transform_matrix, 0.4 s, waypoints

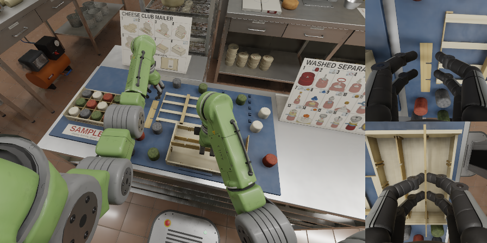R 394 -22 108, 0 -5 -100, -100 -1 0, 0, tips 18 -7 146, 18 6 146, -18 5 146, -18 -7 146. L 639 279 90, 0 0 -100, 2 -100 0, 29, tips 18 23 147, 18 -23 146, -18 -23 147, -18 23 146. Base. Head 12 56. Camera 103 16 708, 54 12 -83, 21 -98 0
right matrix: 0.011 -1.000 0.002 0.394 -0.999 -0.011 -0.051 -0.022 0.051 -0.001 -0.999 0.108; gripper: 0.000; thumb: 0.018 -0.007 0.146; index: 0.018 0.006 0.146; middle: -0.018 0.005 0.146; ring: -0.018 -0.007 0.146
left matrix: 1.000 0.015 0.000 0.639 0.015 -1.000 0.003 0.279 0.000 -0.003 -1.000 0.090; gripper: 0.029; thumb: 0.018 0.023 0.147; index: 0.018 -0.023 0.146; middle: -0.018 -0.023 0.147; ring: -0.018 0.023 0.146
base: 0.000 0.000 0.000
head: 0.208 0.977

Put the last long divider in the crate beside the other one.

right matrix: 0.010 -1.000 0.011 0.393 -0.998 -0.011 -0.059 -0.021 0.059 -0.011 -0.998 0.098; gripper: 0.001; thumb: 0.018 0.016 0.132; index: 0.018 -0.028 0.122; middle: -0.018 -0.029 0.122; ring: -0.018 0.022 0.129
left index: 0.018 -0.023 0.147
head: 0.211 0.977
